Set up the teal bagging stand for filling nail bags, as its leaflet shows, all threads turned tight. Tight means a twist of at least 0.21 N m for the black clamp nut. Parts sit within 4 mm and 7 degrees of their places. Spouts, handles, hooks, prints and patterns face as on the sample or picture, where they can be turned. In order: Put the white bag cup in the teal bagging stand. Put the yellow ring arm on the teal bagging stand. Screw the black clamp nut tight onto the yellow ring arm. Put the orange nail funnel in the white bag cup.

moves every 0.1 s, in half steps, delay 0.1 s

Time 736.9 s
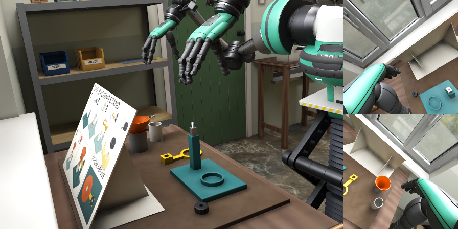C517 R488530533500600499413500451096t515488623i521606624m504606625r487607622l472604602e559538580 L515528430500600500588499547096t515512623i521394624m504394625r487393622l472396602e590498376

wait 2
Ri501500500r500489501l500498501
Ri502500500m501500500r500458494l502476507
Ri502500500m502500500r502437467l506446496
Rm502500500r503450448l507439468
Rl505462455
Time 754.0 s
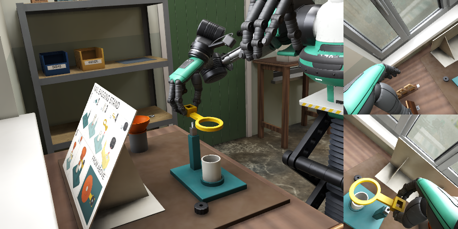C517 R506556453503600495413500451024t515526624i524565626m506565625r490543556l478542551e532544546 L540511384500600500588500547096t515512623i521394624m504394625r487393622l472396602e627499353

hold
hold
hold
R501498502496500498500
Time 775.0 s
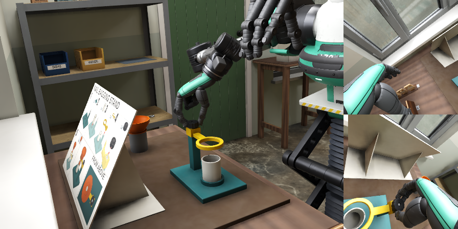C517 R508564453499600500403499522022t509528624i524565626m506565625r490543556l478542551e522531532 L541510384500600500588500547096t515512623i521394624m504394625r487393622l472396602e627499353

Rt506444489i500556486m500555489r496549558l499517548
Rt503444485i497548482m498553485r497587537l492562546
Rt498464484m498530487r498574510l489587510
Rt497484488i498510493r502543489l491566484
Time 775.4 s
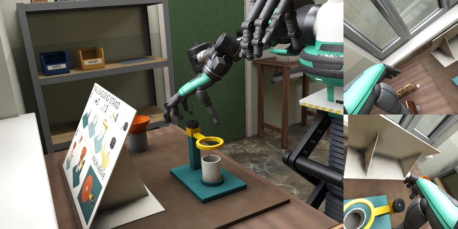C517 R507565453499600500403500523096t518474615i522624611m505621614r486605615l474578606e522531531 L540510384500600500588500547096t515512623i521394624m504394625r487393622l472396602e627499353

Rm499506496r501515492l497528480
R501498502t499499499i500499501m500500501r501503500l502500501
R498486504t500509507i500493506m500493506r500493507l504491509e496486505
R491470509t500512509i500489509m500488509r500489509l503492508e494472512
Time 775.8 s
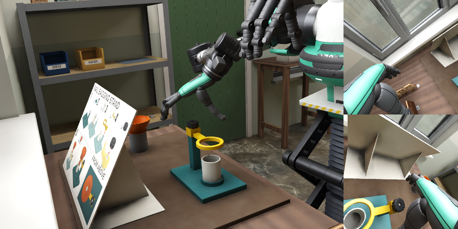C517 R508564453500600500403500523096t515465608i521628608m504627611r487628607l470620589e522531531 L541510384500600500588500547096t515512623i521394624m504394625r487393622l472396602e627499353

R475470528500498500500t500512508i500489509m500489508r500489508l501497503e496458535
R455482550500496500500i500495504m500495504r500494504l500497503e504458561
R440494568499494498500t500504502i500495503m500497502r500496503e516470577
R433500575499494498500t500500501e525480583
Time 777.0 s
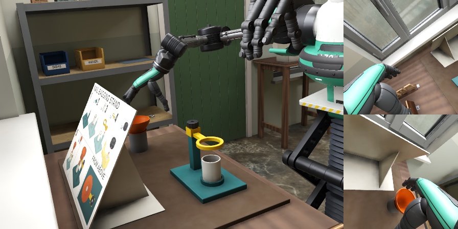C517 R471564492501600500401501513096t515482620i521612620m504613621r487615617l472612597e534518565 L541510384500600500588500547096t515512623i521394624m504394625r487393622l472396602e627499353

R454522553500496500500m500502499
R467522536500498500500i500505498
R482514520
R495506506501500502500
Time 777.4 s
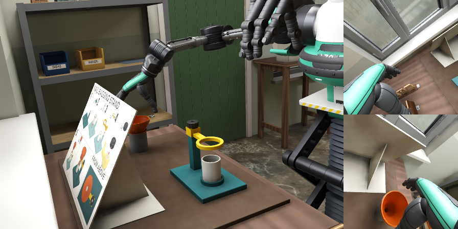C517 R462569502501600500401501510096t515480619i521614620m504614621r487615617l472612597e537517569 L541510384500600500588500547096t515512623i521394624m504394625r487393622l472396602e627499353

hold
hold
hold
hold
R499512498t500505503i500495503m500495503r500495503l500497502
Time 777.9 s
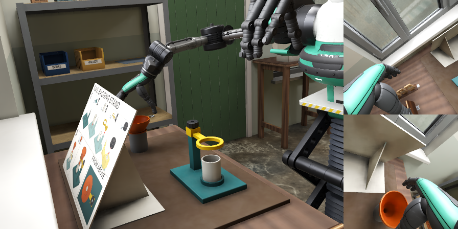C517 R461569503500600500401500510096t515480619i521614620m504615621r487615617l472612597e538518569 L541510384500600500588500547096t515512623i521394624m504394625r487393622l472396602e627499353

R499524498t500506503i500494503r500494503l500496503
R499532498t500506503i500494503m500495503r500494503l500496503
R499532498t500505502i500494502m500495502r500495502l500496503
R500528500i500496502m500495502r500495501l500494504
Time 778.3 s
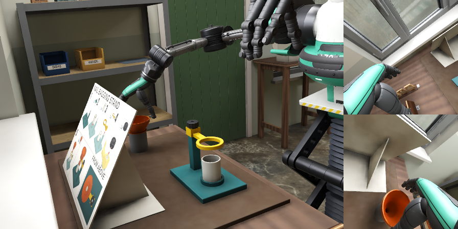C517 R461574502500600500401500510096t515485621i521608623m504610624r487609620l472609599e537519569 L541510384500600500588500547096t515512623i521394624m504394625r487393622l472396602e627499353

R501520502t500504502m500495501r500496501l500494504
Rm500496500r500494500
R500502500t500503501i500498501m500495500r500494500l500497502
Rt500503501i500498501m500495500r500495500l501497501
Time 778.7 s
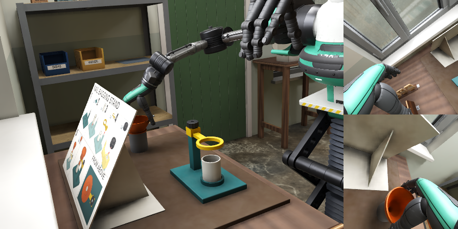C517 R461578502500600500401500510096t515489623i521605624m504604625r488603622l472602604e537520568 L540510384500600500588500547096t515512623i521394624m504394625r487393622l472396602e627499353

Ri500498501m500495501r500495500l501497502
Rt500504501i500499500m500495500r500495500l500495502
Rt500501500m500495500r500495500l500495502
Rt500503501i500499501m500501500r500501500l499500500
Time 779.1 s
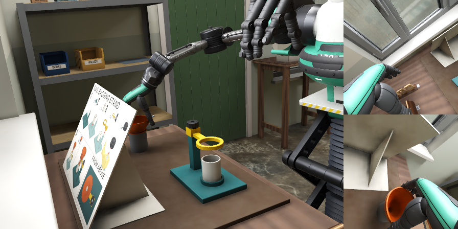C517 R461578502500600500401500510095t515491624i521603625m504598626r488596621l473597606e537520568 L541510384500600500588500547096t515512623i521394624m504394625r487393622l472396602e627499353

Rt500508502i500497501m500499500r500501500l500502499
Rt500514503i500494502
Rt500514503i500493502m500496500
hold
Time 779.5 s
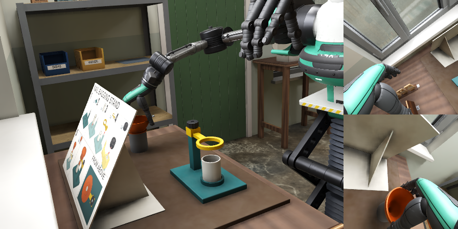C517 R461578502500600500401500510093t515492624i521603625m504598625r488596621l472596606e537520568 L541510384500600500588500547096t515512623i521394624m504394625r487393622l472396602e627499353

hold
R500474500
R502448499
R503426493
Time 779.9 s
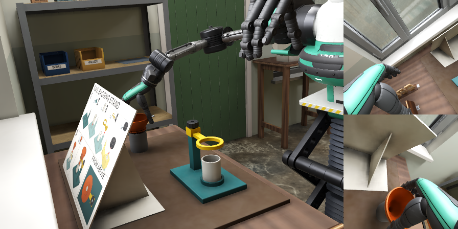C517 R461575502500600500401500510092t515493625i521603625m504598625r488596621l472596606e537520568 L540510384500600500588500547096t515512623i521394624m504394625r487393622l472396602e627499353

R509418486
R523418466
R535426450
R545436436e477488475
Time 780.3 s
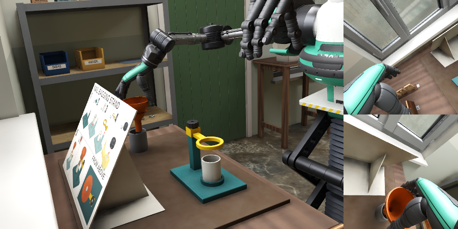C517 R464558497500600500401500510092t515494625i521603625m504598625r488596621l472596606e536517568 L541510384500600500588500547096t515512623i521394624m504394625r487393622l472396602e627499353

R550444432499498498500e474490467
R552450428
R553454427500498500500
R556458428500496500500
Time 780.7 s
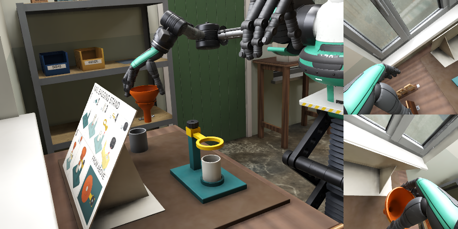C517 R475547483500600500400500509092t515494625i521603625m504598625r488596621l472596606e531516561 L541510384500600500588500547096t515512623i521394624m504394625r487393622l472396602e627499353

R558462426
R558466424
R558470424500496500500e472490434
R560474422e474484430
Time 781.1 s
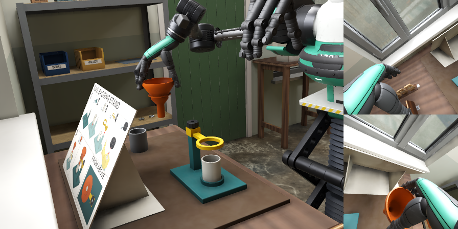C517 R487539467500600500400500507092t515494625i521603625m504598625r488596621l472596606e524516549 L540510384500600500588500547096t515512623i521394624m504394625r487393622l472396602e627499353

R562478421499496498500e478470435
R562486421499496498500e482456434
R562490421e488444435
R562500421500498500500e493444431
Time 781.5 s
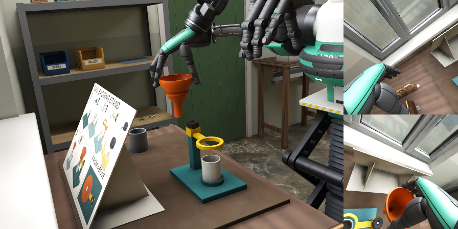C517 R500535451500600500400500505092t515494625i521603625m504598625r488596621l472596606e520509534 L540510384500600500588500547096t515512623i521394624m504394625r487393622l472396602e627499353

R560510422500496500500e500440431
R557532429e503452436
R552550438499498498500e502482442
R537572456499498498500e498518457
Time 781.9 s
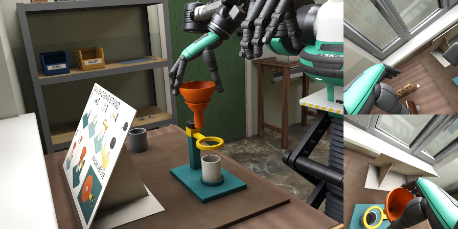C517 R513540435500600501400500503092t515494625i521603625m504598625r488596621l472596606e519498519 L541510384500600500588500547096t515512623i521394624m504394625r487393622l472396602e627499353

R521580475e497530475
R508572494498498501500
R502554503t500511502i498493502
R498528504
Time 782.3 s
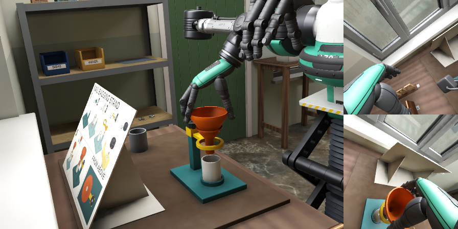C517 R517555430500600500400500502092t515494625i521603625m504598625r488596621l472596606e519502512 L540510384500600500588500547096t515512623i521394624m504394625r487393622l472396602e627499353

hold
hold
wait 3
R501502502
R501506502
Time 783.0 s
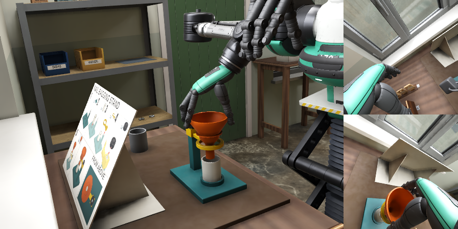C517 R517558431500600500400500502091t515494625i520602625m504598625r488596621l472596606e519504513 L540510384500600500588500547096t515512623i521394624m504394625r487393622l472396602e627499353

R503508500
R503508500
R504508502
R502510503500502500500
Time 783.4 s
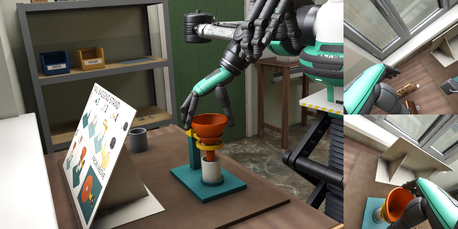C517 R517559431500600500400500502091t515494625i520602625m504598625r488596621l472596606e519505513 L541510384500600500588500547096t515512623i521394624m504394625r487393622l472396602e627499353

R501510502t499510502i500493502
R500510500
R500510500
R500510500
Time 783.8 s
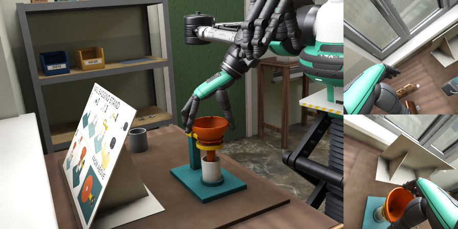C517 R517561431500600500400500502092t514493625i521602625m504598625r488596621l472596606e519506513 L541510384500600500588500547096t515512623i521394624m504394625r487393622l472396602e627499353

R500510500
R501510502
hold
hold
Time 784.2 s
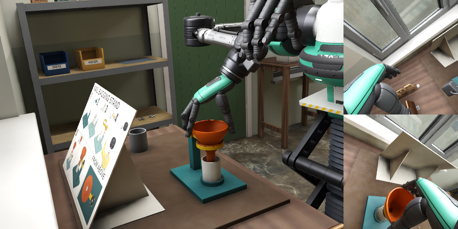C517 R517564431500600500400500502092t514493625i521602625m504598625r488596621l472596606e519507513 L541510384500600500588500547096t515512623i521394624m504394625r487393622l472396602e627499353

R500500500t501508502i500496502
Rt500503500i500499500m500499500
Rt501500500i500501500m500501500r500501500
Rt500499500m500502500r500502500l500502500
R502498499t500499500i500502499m500503500r500503500l500503499
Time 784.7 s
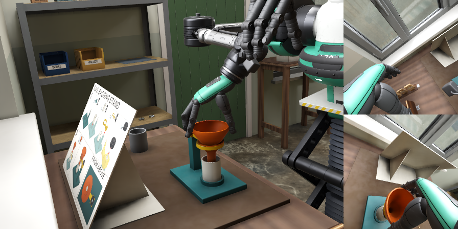C517 R517564431500600500400500503093t514492624i521603625m504598625r488596621l472596606e518507513 L540510384500600500588500547096t515512623i521394624m504394625r487393622l472396602e627499353

R502494499t500499500i500503499m500503500r500503500
R500476500t500496498i500507496m500507500r500507500l500504498
R502454503t501489494i500515491m500514496r500516495l500508495e502472503
R511432515i500512493m500512495l500508495
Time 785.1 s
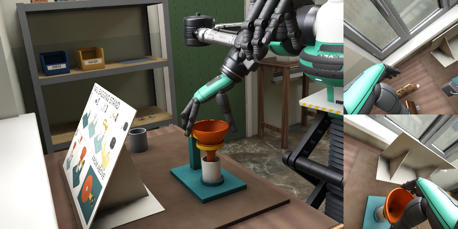C517 R517562431500600500400500502096t514488623i521605624m504602626r487601622l472600605e519507513 L540510384500600500588500547096t515512623i521394624m504394625r487393622l472396602e627499353

R523420528t501494497i500505496l500511492e504452522
R537426545i500499500r500503499e509430533
R545436556l499507495e516412543 Le500498500
R551448564i500499501l499504497e520422552
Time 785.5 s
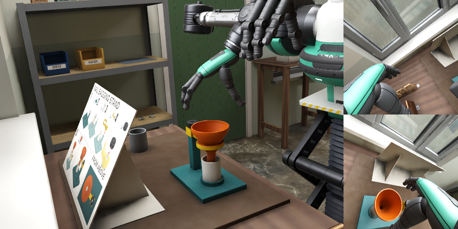C517 R522547437500600500400500502096t515479619i521615618m504614621r487615617l473609599e519496517 L541511384500600500588500547096t515512623i521394624m504394625r487393622l472396602e627499353

R553464563t500500499e522436548
R542484551l499500500e516464536
R528500536503502498500e506486523
R514506519l500501499e501498512
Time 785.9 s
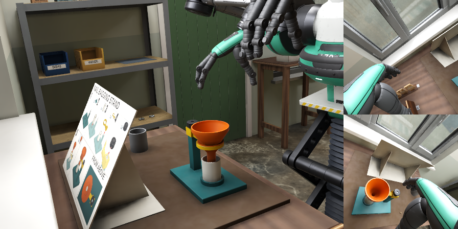C517 R532539449499600499400499502096t515479618i521614619m504614621r487615617l472611597e524483527 L541510384500600500588500547096t515512623i521394624m504394625r487393622l472396602e627499353

hold
hold
hold
hold
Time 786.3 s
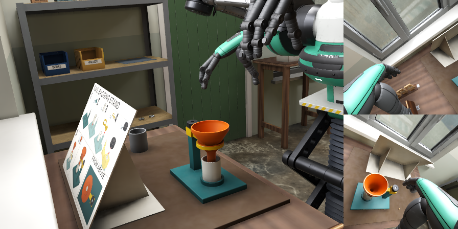C517 R533540452500600501400500503096t515480618i521614619m504614621r487615617l473610598e524482528 L540510384500600500588500547096t515512623i521394624m504394625r487393622l472396602e627499353

hold
hold
hold
hold
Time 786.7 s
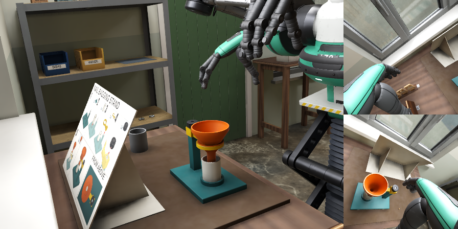C517 R533540452500600501400500503096t515480618i521614619m504614621r487615617l473610598e524482528 L541510384500600500588500547096t515512623i521394624m504394625r487393622l472396602e627499353

hold
hold
hold
hold
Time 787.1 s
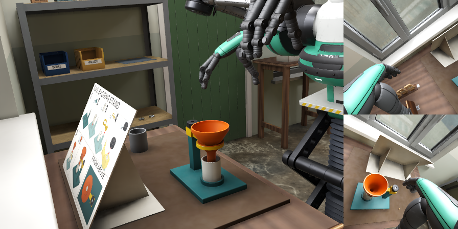C517 R533540452500600501400500503096t515480618i521614619m504614621r487615617l473610598e524482528 L541510384500600500588500547096t515512623i521394624m504394625r487393622l472396602e627499353

done
